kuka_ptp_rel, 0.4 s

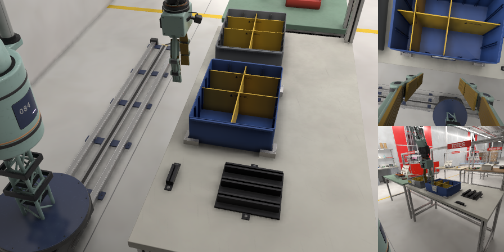R joints -20 36 115 -1 27 20, 692 232 183, 4 0 -100, 1 -100 0, 110. Torso joints 237. Camera 1047 -994 985, -20 73 -65, 97 25 -1

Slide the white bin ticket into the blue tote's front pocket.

PTP_REL {A1 -0.17, A2 -1.01, A3 0.72, A4 -0.01, A5 0.31, A6 0.18}
